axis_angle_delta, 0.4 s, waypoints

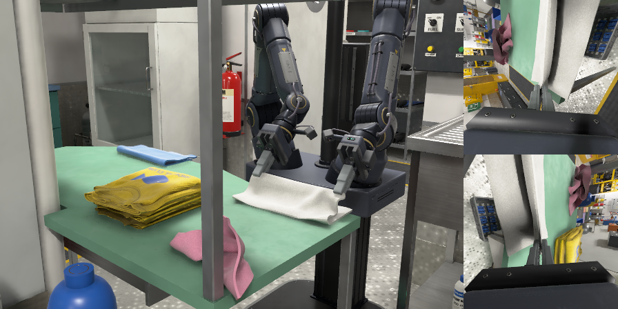R 440 78 914, 77 7 -63, 63 5 78, 4. L 421 296 914, 77 7 -63, -63 -5 -77, 4. Base. Camera 1337 794 1267, -72 -65 -26, -67 74 0

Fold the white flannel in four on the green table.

right position: -1.4 -0.1 -2.0; rotation: 0.11 -0.98 0.15 3.8; gripper: 0.0
left position: -1.5 0.0 -2.1; rotation: 0.02 -0.99 0.14 3.9; gripper: 0.0
base: 0.0 0.1 0.0
